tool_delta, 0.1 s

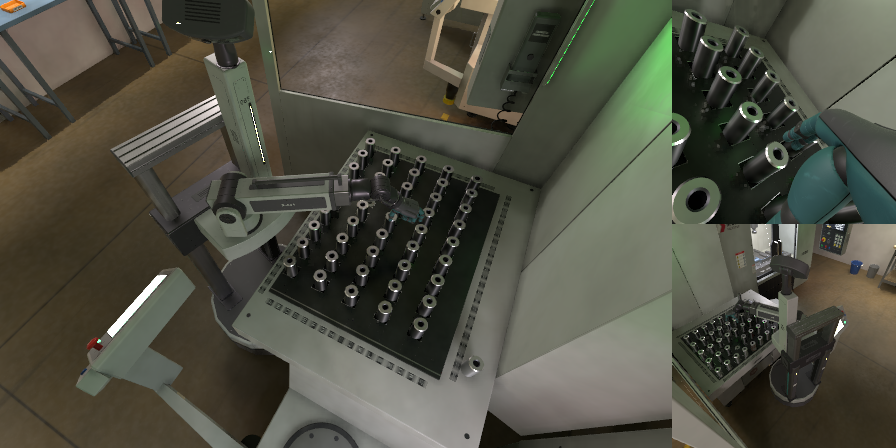R 265 1073 757, 4 100 0, 100 -4 2, 93, tips 15 -9 122, 24 103 119, 6 104 123, -8 32 78, -18 32 70. Base. Camera 1216, 0 83 56, 100 0 0

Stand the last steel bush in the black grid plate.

R444514501499499505500t500500500i500500500m500500500r500500499l500500500 B500500500
